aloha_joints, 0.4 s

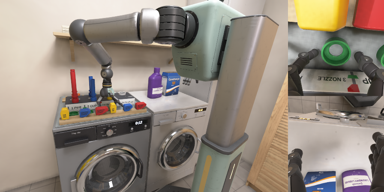R joints -24 111 19 142 -71 6 61, 326 -351 211, 0 0 -100, 0 100 0, 126, tips 0 -75 145, 23 74 147, 0 74 147, -23 74 147. L joints 86 44 -113 92 -65 -3 38, 524 281 36, -1 1 -100, 17 99 0, 68, tips 0 45 145, 23 -103 129, 0 -41 147, -23 -99 132. Torso joints 837. Base. Camera -304 613 409, 75 -58 -30, -59 -80 6
[1.508, 0.762, -1.980, 1.604, -1.127, -0.059, 0.671, 0.54, 0.000, 0.045, 0.145, 0.023, -0.103, 0.129, 0.000, -0.041, 0.147, -0.023, -0.099, 0.132, -0.421, 1.929, 0.328, 2.487, -1.245, 0.103, 1.066, 1.00, 0.000, -0.075, 0.145, 0.023, 0.074, 0.147, 0.000, 0.074, 0.147, -0.023, 0.074, 0.147, 0.837, 0.000, 0.000, 0.000]

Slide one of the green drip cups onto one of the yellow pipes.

[1.489, 0.755, -1.983, 1.588, -1.109, -0.067, 0.662, 0.44, 0.000, 0.039, 0.145, 0.023, -0.102, 0.129, 0.000, -0.033, 0.147, -0.023, -0.103, 0.129, -0.421, 1.929, 0.328, 2.487, -1.245, 0.103, 1.067, 1.00, 0.000, -0.075, 0.145, 0.023, 0.074, 0.147, 0.000, 0.074, 0.147, -0.023, 0.074, 0.147, 0.837, 0.000, 0.000, 0.000]
